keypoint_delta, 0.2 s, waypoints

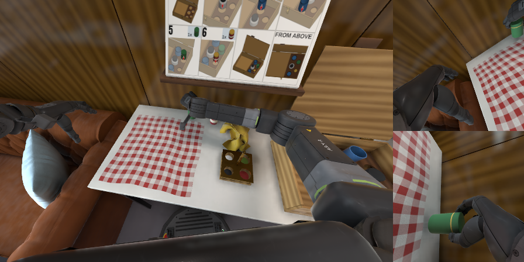R -20 488 534, 27 80 53, -74 -18 65, 44, tips 15 16 125, 23 76 125, 6 75 125, -10 42 56, -22 42 51. L -393 363 304, 2 99 17, -8 17 -98, 96, tips 15 12 123, 21 -106 124, 4 -106 125, -13 -107 122, -28 -104 102. Base. Camera 586, 0 79 61, 100 -1 0

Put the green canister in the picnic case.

R531482463500499493529506483t503537489i498481496m500481494r500500500l501499501 L500500499501499501501499501
